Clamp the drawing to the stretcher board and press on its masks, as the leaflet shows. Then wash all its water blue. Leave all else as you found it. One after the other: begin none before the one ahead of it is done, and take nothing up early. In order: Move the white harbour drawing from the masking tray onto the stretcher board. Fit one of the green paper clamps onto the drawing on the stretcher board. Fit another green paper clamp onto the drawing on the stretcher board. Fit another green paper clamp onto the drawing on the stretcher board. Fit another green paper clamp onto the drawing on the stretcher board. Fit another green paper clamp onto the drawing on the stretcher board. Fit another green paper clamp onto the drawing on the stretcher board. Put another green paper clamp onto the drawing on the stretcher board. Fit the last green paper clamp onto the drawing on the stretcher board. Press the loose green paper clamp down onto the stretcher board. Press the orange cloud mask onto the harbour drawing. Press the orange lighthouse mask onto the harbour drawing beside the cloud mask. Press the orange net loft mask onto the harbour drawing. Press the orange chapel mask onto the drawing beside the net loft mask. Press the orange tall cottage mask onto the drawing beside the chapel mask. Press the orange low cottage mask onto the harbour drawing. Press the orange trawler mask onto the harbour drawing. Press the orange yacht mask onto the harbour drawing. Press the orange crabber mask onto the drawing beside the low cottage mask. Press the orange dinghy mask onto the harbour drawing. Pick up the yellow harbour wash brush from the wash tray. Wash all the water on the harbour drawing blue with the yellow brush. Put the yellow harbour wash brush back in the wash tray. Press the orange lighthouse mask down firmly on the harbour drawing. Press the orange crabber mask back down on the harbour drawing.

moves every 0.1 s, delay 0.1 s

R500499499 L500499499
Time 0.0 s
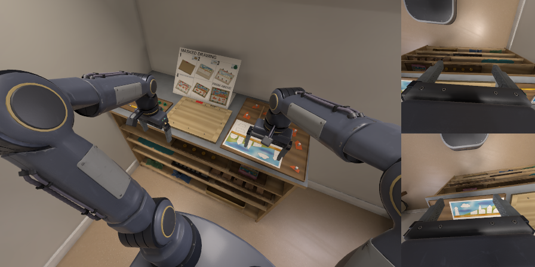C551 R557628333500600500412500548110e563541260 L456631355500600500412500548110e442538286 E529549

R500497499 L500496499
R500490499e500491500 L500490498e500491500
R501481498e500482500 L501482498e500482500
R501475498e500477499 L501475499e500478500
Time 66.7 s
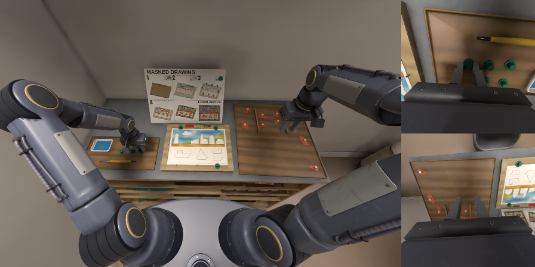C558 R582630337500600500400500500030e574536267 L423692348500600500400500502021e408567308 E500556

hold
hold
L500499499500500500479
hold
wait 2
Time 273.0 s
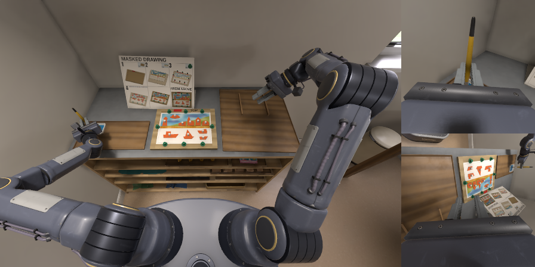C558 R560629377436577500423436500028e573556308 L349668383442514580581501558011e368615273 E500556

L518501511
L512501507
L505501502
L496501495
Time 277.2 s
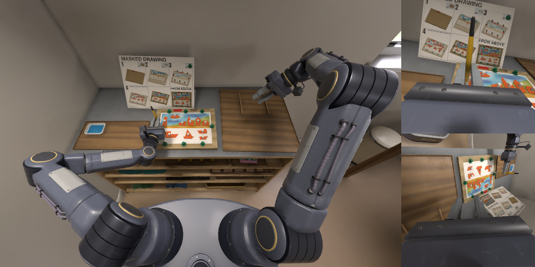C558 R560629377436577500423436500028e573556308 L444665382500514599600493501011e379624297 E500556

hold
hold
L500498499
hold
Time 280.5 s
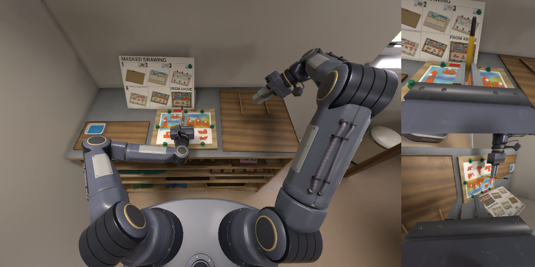C558 R560629377436577500423436500028e573556308 L479666383499512599600500501011e404637320 E500556

L504495500
L499494495500501501500
L497497490500500502500
L497502490500500502500
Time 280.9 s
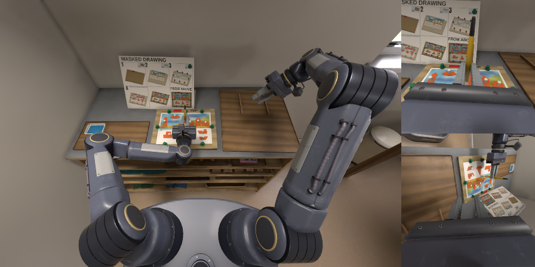C558 R560629377436577500423436500028e573556307 L480664382498513599600506501011e406635322 E500556

L499506494
L497505497
L494502499
L489502500
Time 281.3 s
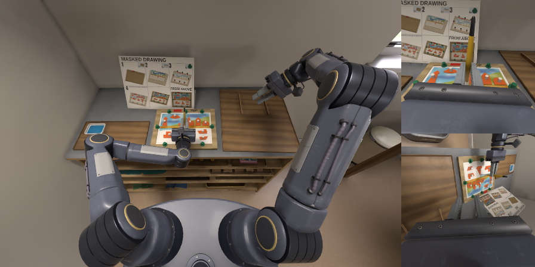C558 R560629377436576500424436500028e573556308 L479666380499513599600506501011e405636321 E500556

L484502500
L482502499
L482502499499499500500
L484502499499499495500
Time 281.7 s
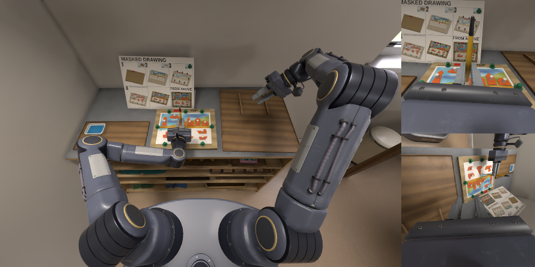C558 R560629377436576500424436500028e573556308 L473666380499513599600505501011e400635318 E500556

L485501499499499490500
L490496501499500492500
L494489502
L494480500500499500500
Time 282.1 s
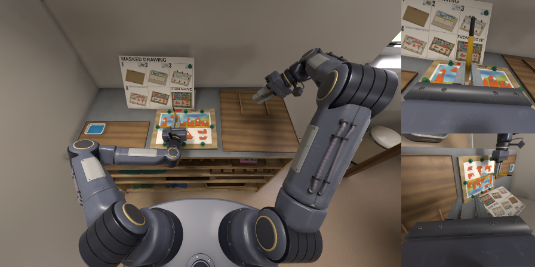C558 R560629377436577500423436500028e573556308 L470665381500514599600495501011e396635314 E500556

L487477497500497500500
L469483498501493500500
L453493499501490501500e479488482
L444499500500489501500
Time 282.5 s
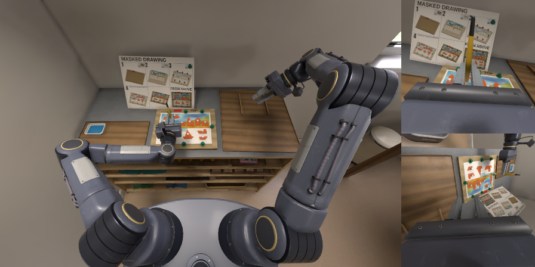C558 R560629377436576500424436500028e573556308 L458658381491513599599496510011e389628309 E500556

L441500501500488501500
L443499501500488501500
L442499500500488501500
L442499500500488501500
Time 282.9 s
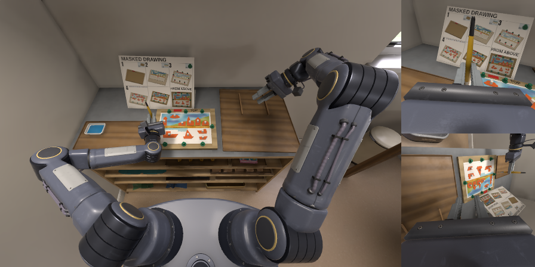C558 R560629377436577500423436500028e573556308 L433658381474514596596497526011e379624298 E500556

L442499500500487501500
L443499501499488501500
L443499501499488501500
L442500500500488501500
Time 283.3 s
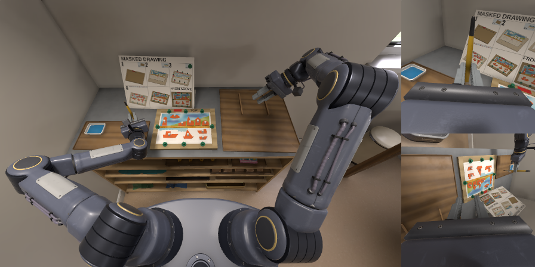C558 R560629377436577500423436500028e573556308 L411657382459514590591499541011e375621290 E500556

L444499500500488501500
L449499500500489501500
L457499500500491501500e497492493
L475499499500494500500e499494498
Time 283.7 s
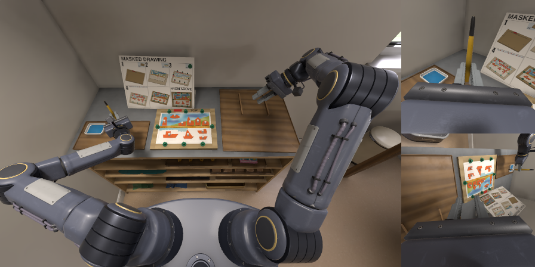C558 R560629377436577500423436500028e573556308 L389658383445513582583500556011e371618283 E500556

L491499499500498500500e500497500
L500499499e500502500
hold
hold
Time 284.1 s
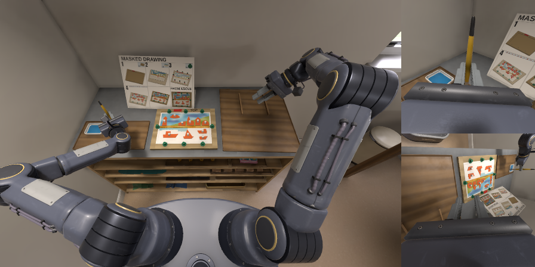C558 R560629377436577500423436500028e573556308 L384657383442513581581500558011e371616282 E500556

hold
hold
L488500499
L474501500
L464501500
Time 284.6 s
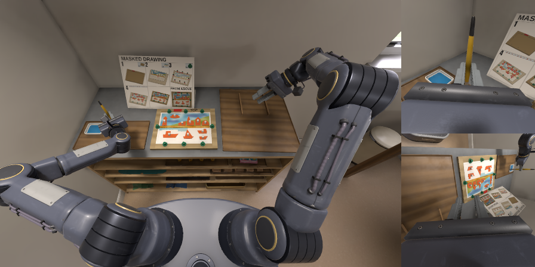C558 R560629377436577500423436500028e573556307 L381658383442513581581500558011e370615279 E500556

L460502500
L458502500
L457502500
L459504500
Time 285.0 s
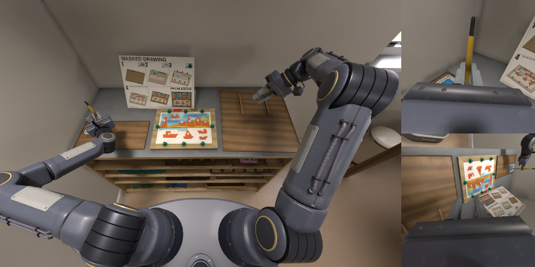C558 R560628377436577500423436500028e573556308 L363659383442513581581500558011e368613273 E500556

L464507500
L478515500
L490521499
L498519498
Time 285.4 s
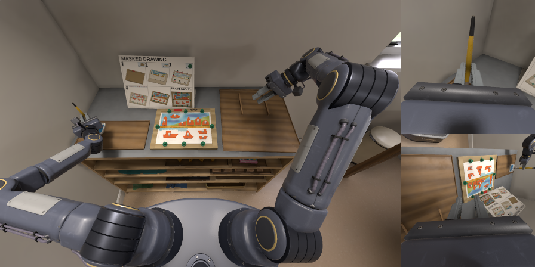C558 R560628377436577500423436500028e574556308 L351663384442513581581500558011e368616271 E500556

L503511498
L509504502
L514502507
L512502507
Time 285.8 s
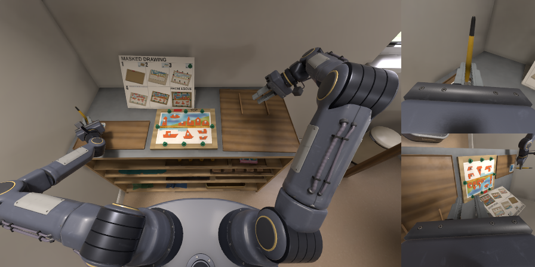C558 R560628377436577500423436500028e573556308 L352668385442512580581501559011e368621273 E500556

L505502503
L496502495
L489502490
L484502486
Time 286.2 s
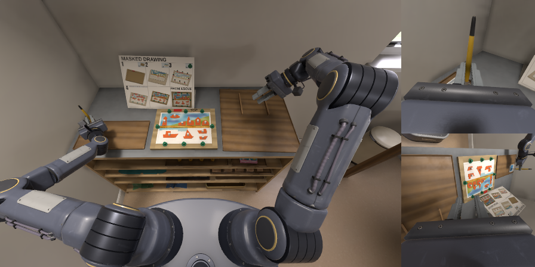C558 R560629377436577500423436500028e573556308 L353668385442512581581500558011e368621273 E500556

L483502486
L488502490
L496502496
L505502503
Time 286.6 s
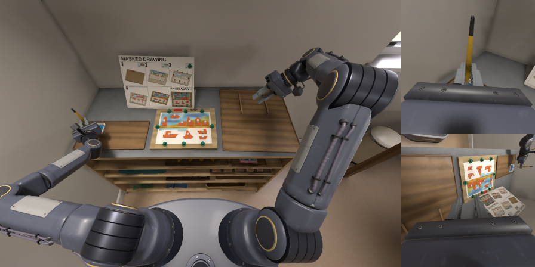C558 R560628377436577500423436500028e573556308 L347668381443513581582499558011e367620268 E500556

L512502508
L517502511
L519502511
L514502507
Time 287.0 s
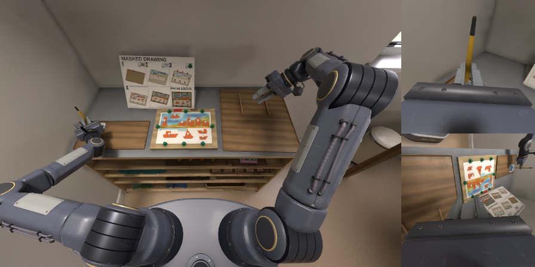C558 R560628377436577500423436500028e573556308 L351668384442512580581501559011e368621272 E500556

L506502502
L496502495
L489502490
L485501487499500499500
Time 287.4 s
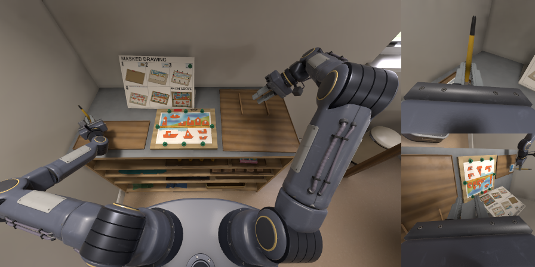C558 R560629377436577500423436500028e573556308 L353668385442512581581500558011e368621273 E500556

L484501487
L489501490
L496501496
L505501503
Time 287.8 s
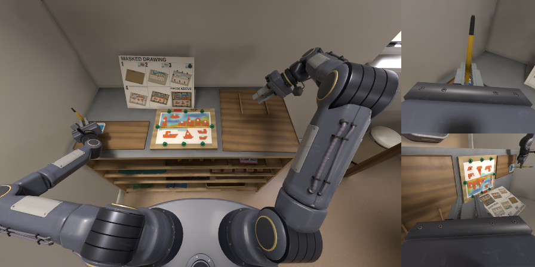C558 R560628377436577500423436500028e573556308 L347668381443513581582499558011e367620268 E500556

L513501508
L518501511
L518501511
L512501507
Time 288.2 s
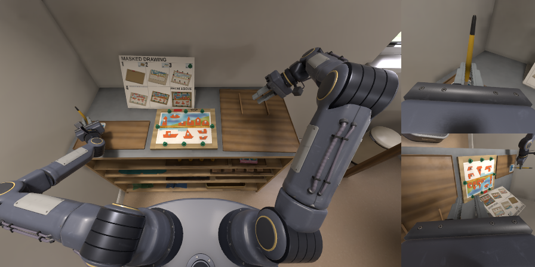C558 R560628377436577500423436500028e573556308 L352668385442513580581501559011e368621273 E500556

L506501502
L496501495
L489501490
L484501487
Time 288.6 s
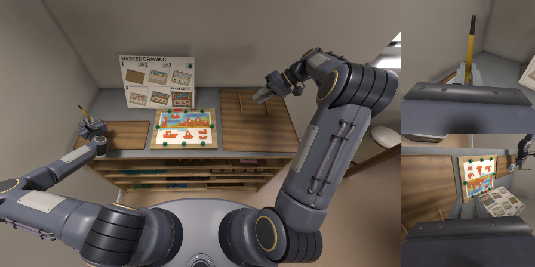C558 R560629377436577500423436500028e573556308 L352668385442513581581500558011e368621271 E500556

L484501487
L489501491
L496501496e500496501
L505501503
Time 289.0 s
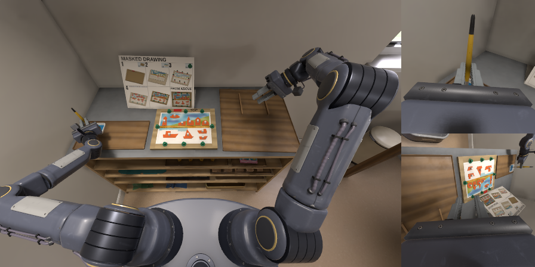C558 R560628377436577500423436500028e573556308 L347668381443513581582499558011e367620268 E500556

L513501508
L518501511
L518500511
L512500507
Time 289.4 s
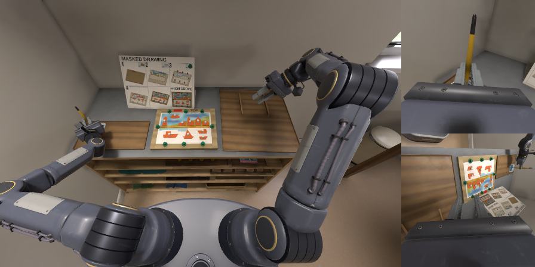C558 R560629377436577500423436500028e573556308 L351669384442513580581501559011e368621272 E500556

L505500502
L495500495
L490500490
L491500491
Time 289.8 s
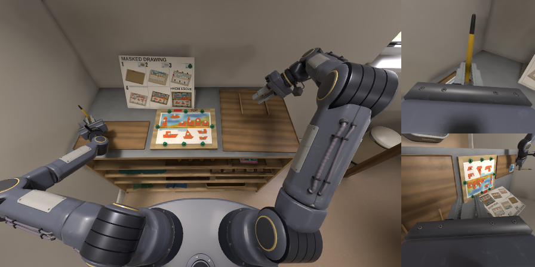C558 R560629377436577500423436500028e573556308 L353669385442513581581500558011e368621273 E500556

L496500496
hold
hold
L499488498
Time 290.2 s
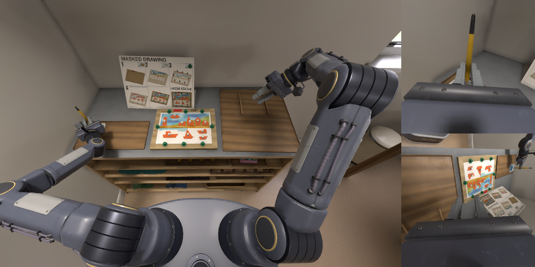C558 R560629377436577500423436500028e573556308 L351669384443514581581500558011e368621271 E500556

L501476498
L511471499500502501500
L524476499500504501500
L539485499500505501500
